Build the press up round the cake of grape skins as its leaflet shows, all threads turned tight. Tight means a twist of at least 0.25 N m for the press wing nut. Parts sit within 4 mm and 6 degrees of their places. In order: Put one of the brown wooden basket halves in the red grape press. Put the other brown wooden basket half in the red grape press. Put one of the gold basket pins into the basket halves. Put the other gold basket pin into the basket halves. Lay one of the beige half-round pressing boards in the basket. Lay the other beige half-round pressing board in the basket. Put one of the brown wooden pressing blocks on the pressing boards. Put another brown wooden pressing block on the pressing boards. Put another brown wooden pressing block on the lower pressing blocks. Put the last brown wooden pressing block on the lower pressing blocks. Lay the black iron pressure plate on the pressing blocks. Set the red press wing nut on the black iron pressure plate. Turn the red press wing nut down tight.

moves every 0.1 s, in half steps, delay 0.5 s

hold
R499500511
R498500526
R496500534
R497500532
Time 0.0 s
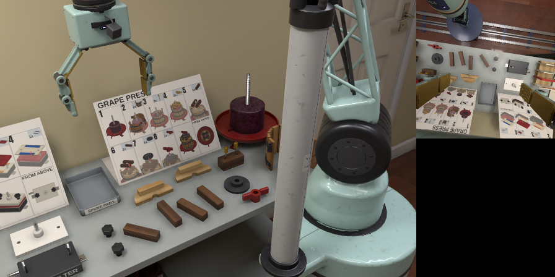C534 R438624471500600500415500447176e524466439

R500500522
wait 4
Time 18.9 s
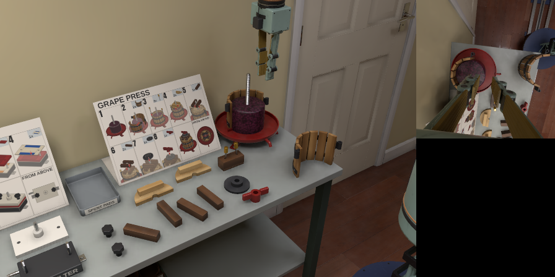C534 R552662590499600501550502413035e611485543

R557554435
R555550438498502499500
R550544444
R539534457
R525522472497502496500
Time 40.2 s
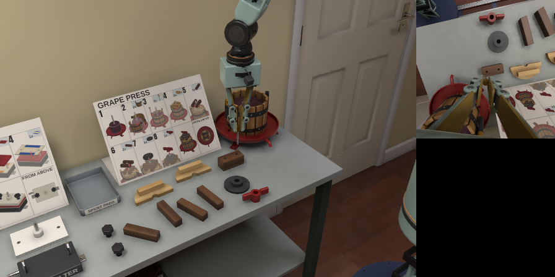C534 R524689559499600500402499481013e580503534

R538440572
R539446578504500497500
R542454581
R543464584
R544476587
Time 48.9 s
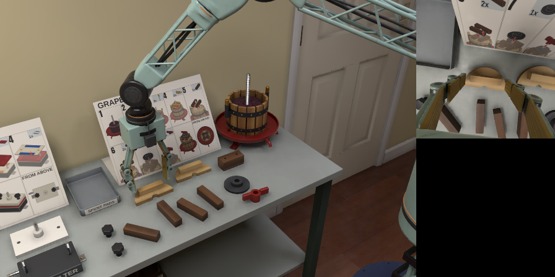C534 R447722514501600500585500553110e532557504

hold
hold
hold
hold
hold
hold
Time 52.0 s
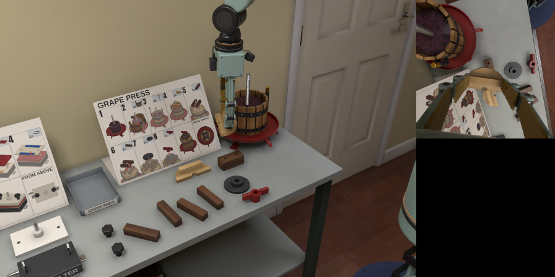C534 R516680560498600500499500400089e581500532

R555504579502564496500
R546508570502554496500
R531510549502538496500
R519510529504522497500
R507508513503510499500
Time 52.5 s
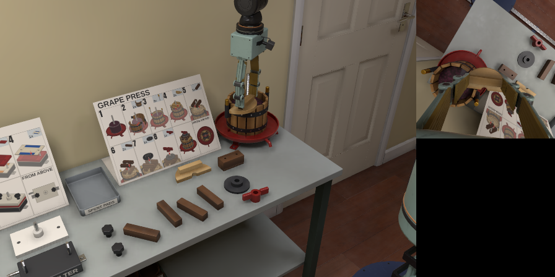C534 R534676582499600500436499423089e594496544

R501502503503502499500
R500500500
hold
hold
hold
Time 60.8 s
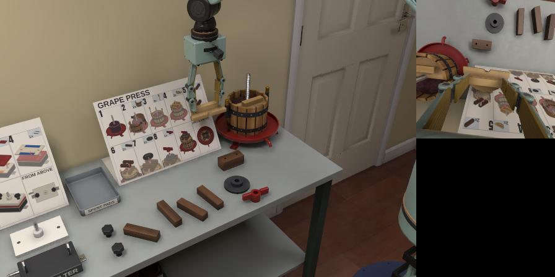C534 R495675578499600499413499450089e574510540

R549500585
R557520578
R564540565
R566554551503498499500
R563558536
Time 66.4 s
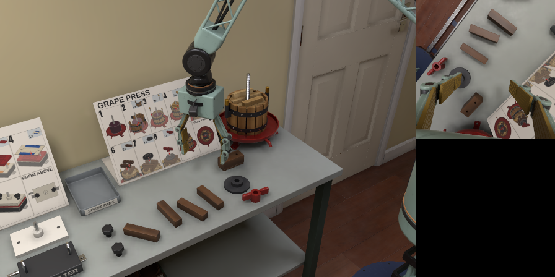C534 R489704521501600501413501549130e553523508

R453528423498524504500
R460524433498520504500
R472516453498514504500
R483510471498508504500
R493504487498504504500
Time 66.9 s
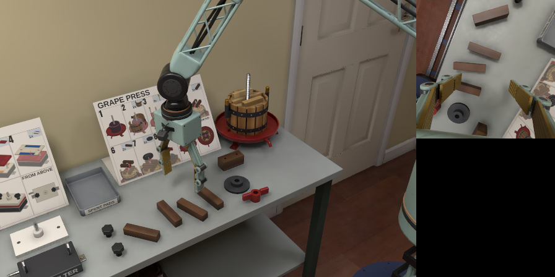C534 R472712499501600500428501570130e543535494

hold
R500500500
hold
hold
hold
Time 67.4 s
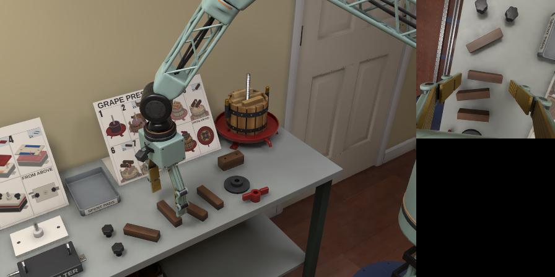C534 R464716486501600501440500580130e539541486

R500512500
R502526501
R502542501
R499550502
R499542502
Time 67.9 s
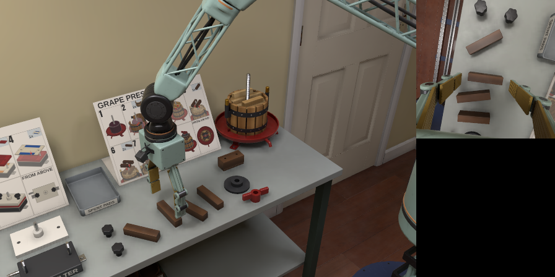C534 R464717486500600500440500580130e540541486

R502528501
R501510498
R500504500500500500500
hold
R500498500500500500468
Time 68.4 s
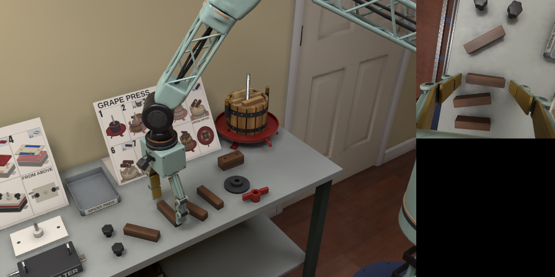C534 R464726486500600500440500580130e536549487

hold
hold
hold
hold
hold
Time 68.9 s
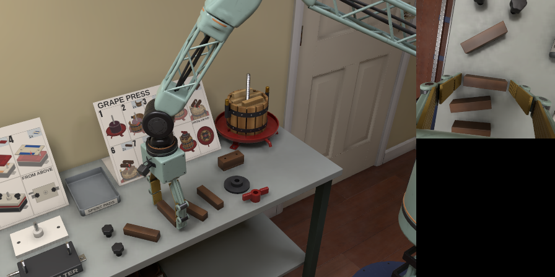C534 R464729486500600500440500580130e535550487

hold
hold
R500486500
R503468504
R512444521
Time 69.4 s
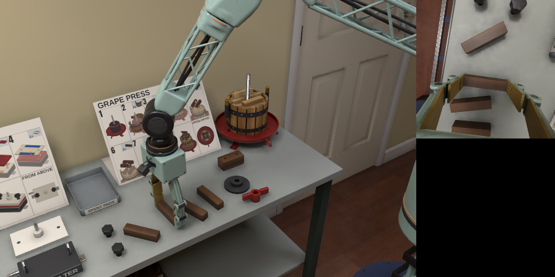C534 R464728486500600500440500580109e535550487

R522434542
R534440566499502497500
R542452581
R546460588499502497500
R547460590499504497500
R547460590
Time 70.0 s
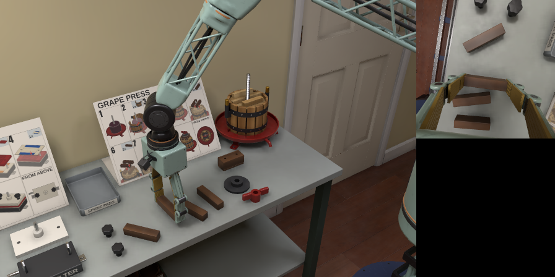C534 R466720489499600500440499580109e540540489

R547460590502502496500
R547460588
R547460588502502496500
R547460590502504496500
R547460590
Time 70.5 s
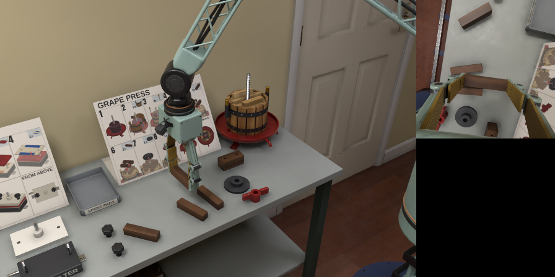C534 R478707511498600499442500581109e550526506

R545460589502502496500
R547460588
R547460590502502496500
R547460590502504496500
R547460590
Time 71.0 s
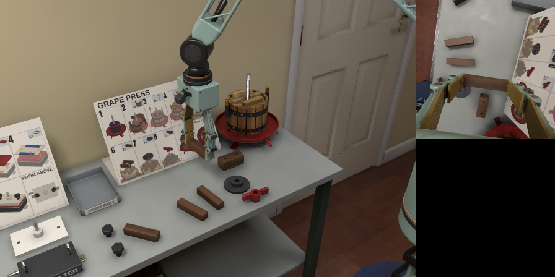C534 R491696536498600499443500582109e562515521

R547460590
R547464590503502499500
R548470591
R549480594502502496500
R549494594502504496500
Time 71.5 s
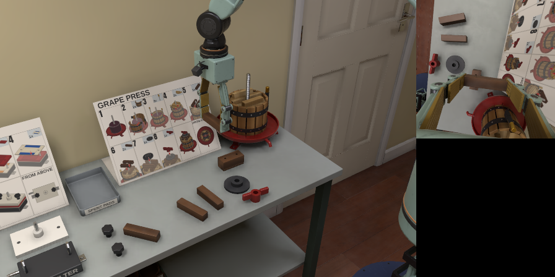C534 R504685560499600499445501584109e574507534

R544506587
R539514575
R527516554
R515514532
R506508514
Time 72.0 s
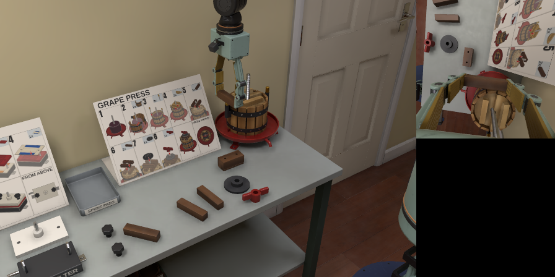C534 R517677585499600498447501584109e586504548

R500502504503502499500
hold
hold
R509510504
R518520509
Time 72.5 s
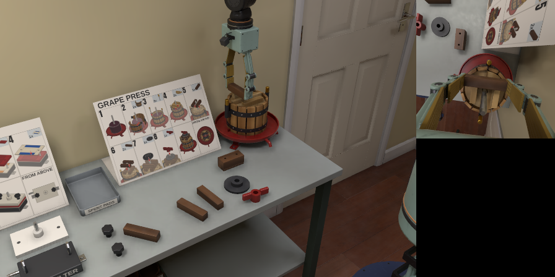C534 R526680600500600499447501585109e588506556

R515524510501500503500
R507520504
R503516499
R500508500501500498515
R500502500
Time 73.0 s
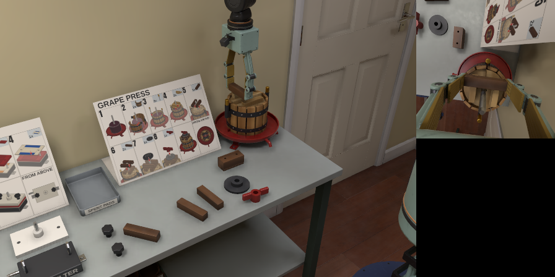C534 R527681601501600500448501585109e588507557

hold
hold
hold
hold
R500484500
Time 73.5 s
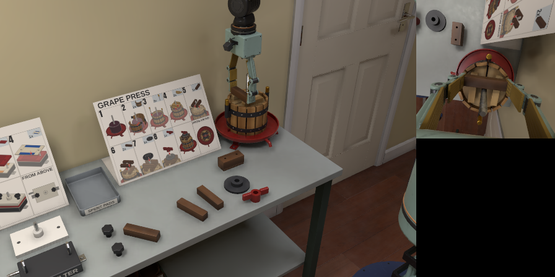C534 R528685602500600500448500585117e587508558

R499466497
R495452484
R488454465498498499506
R480474437
R473498415500498500500
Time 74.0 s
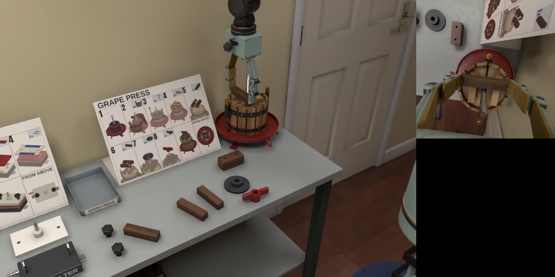C534 R528684602500600500448500585124e588507558

R467514401500496500500
R468520399498496499500
R467526401498496499500
R469534402498496499500
R471542405497496501500
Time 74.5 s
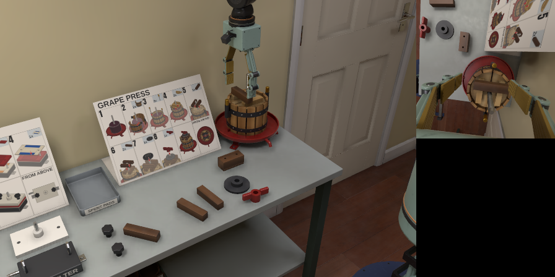C534 R524676589499600501447499585130e589501547

R472548408497496501500
R472550408497496501500
R469552409496494503500
R471552410
R471550410496496503500
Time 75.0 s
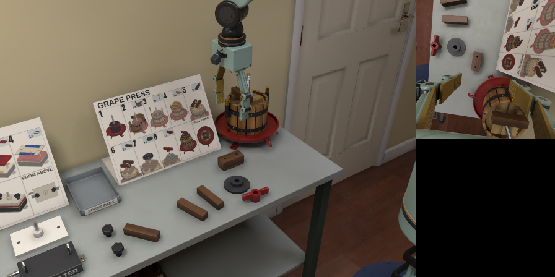C534 R515684562500600502444499583130e578504533

R469550409497496501500
R471550410497496501500
R471552410496496503500
R471552410496496503500
R472548417496496503500
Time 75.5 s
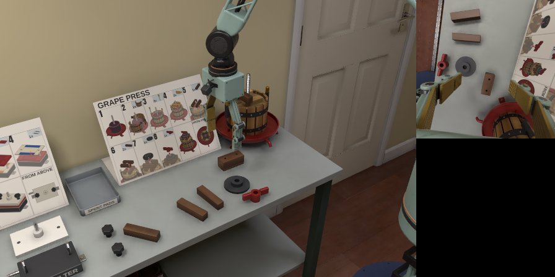C534 R507698537500600501440499580130e565512520

R477542426497496501500
R483528449
R489518468
R496506487
hold
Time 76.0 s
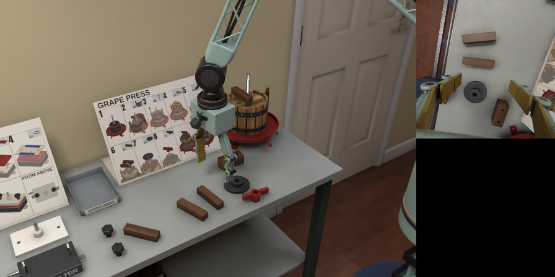C534 R499712512501600501438500578130e552523504

hold
hold
R500512500
R500526500499498502500
R500544500
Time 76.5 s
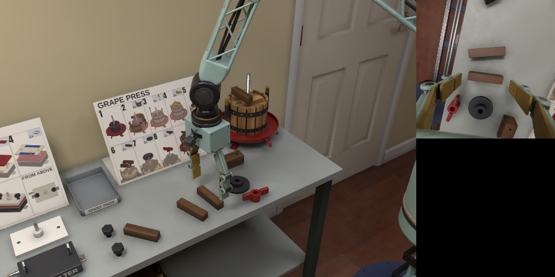C534 R497717504501600500437500577130e549527499

R502550501
R499542502
R500526500
R500510500
R500504500
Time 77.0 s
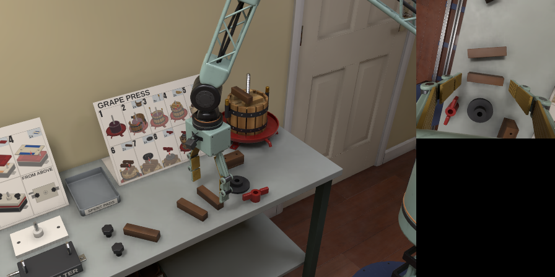C534 R497722504500600500436500577130e546531500

hold
R500500500500500500468
hold
hold
hold
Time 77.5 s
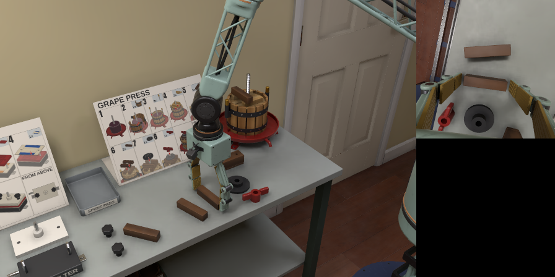C534 R497729504500600500436500577130e543536500

hold
hold
hold
hold
R500486500
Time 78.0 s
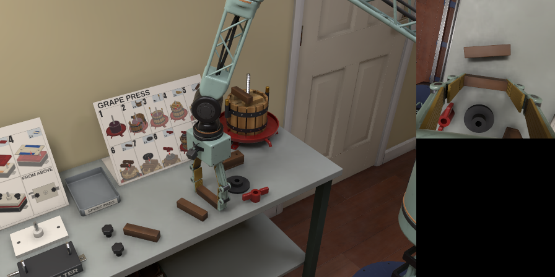C534 R497729504500600500436500577109e543536500

R503470504
R511448519
R519440538498502499500
R532444561
R545458576499502497500
R554464580501504498500
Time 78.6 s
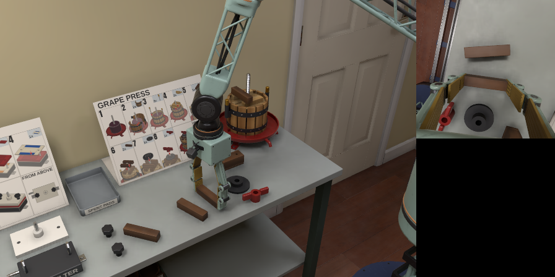C534 R497725504500600500436500577109e545533500

R560464577501504498500
R564462572502504496500
R568464570502504496500
R573464565
R574464562502502496500
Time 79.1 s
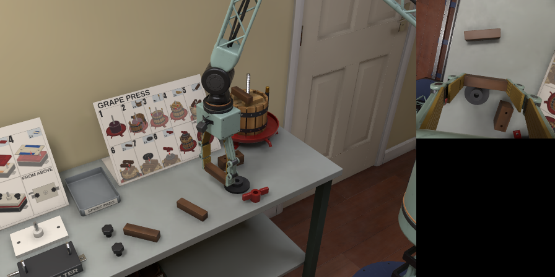C534 R507712521499600498438500578109e556520513

R575464560502504496500
R578464559
R577464561502502496500
R575464560502504496500
R573464563
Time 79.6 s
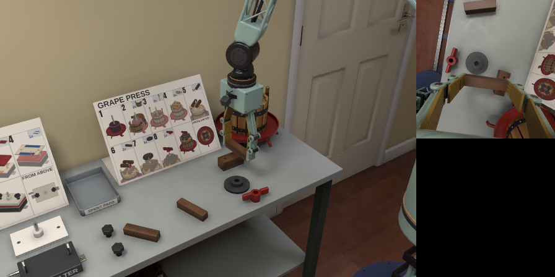C534 R526702540498600498440500580109e571508526

R570464566501504494500
R562464573
R552464580502502496500
R537466588502504496500
R519470597
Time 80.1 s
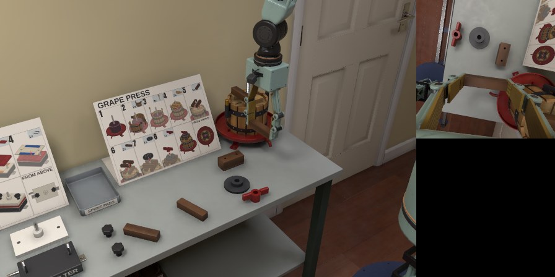C534 R547691556497600499442500582109e588497537

R497480601502504496500
R477488600504504497500
R459494596
R449498589505502498500
R445502580
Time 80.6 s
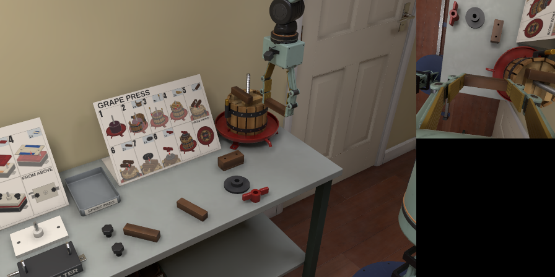C534 R559682579498600498445501583109e603492548

R448502568505502503500
R461502547505502503500
R475502528
R487502512
hold
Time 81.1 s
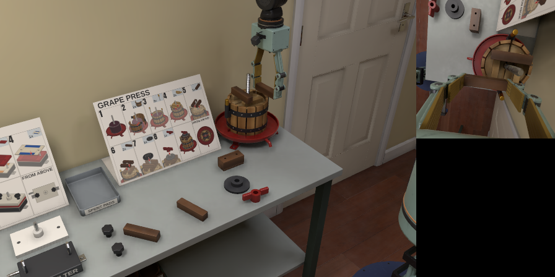C534 R549680604501600497447503585109e600500560

hold
R491510496501502503500
R481520493
R483524494
R493520496
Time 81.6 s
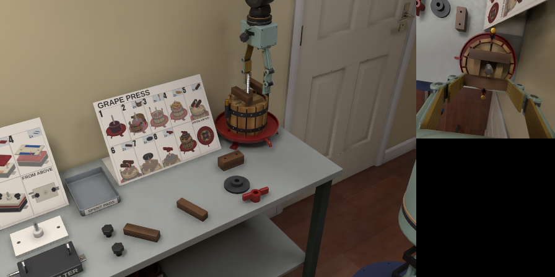C534 R543680611500600499448501585109e598503563

R498512499
R498504499502500501515
hold
R500502500500500500500
hold
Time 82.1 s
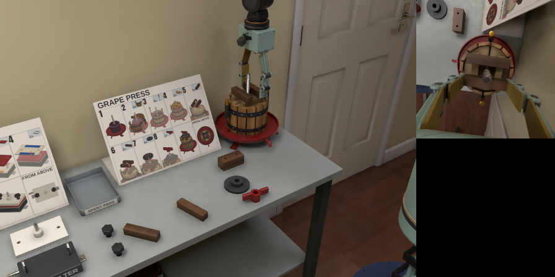C534 R541685610500600500448500586109e595506563

hold
hold
R500484500
R499468497
R495452488
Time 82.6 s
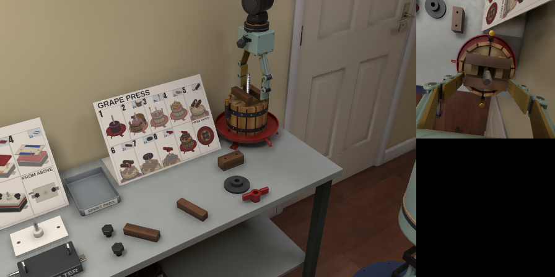C534 R541685610499600500448500586124e594506564

R487452473500498500506
R475466447500494500500
R464488424498494499500
R457504411498494499500
R455508406498492499500
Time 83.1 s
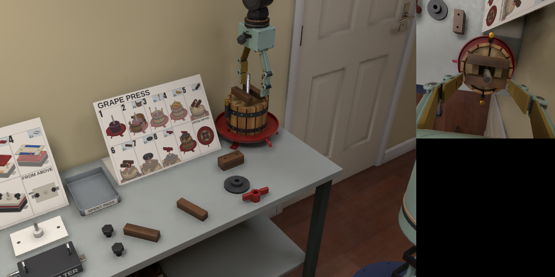C534 R540679609499600500448499586124e597502560

R455510406500492500500
R454518408498492499500
R457522407497492501500
R457528411497492501500
R459532412497492501500
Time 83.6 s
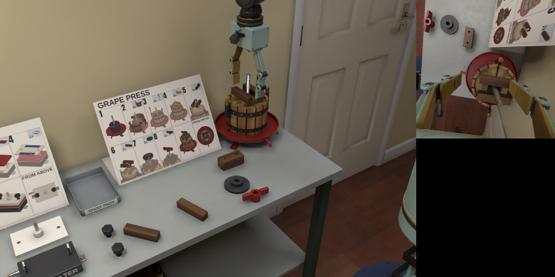C534 R530675588499600501443499582130e592498547

R459538412496492503500
R459542412496492503500
R458540414496492503500
R458542414497494501500
R460542415497494501500
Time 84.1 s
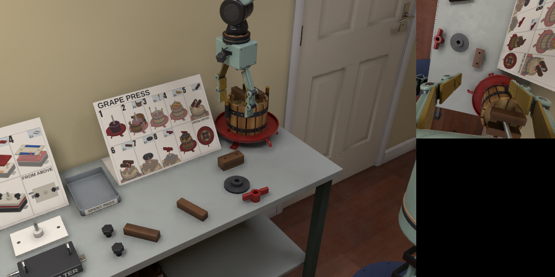C534 R518682563500600501437499578130e581502534

R459540412496492503500
R459540412496492503500
R458540414498492504500
R458542414499492502500
R461540413497492501500
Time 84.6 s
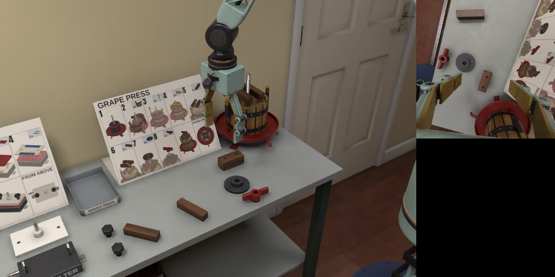C534 R506693540501600501432500574130e567510521

R459540412496492503500
R458540414496492503500
R460540415498492504500
R463538421498494504500
R467532432496494503500
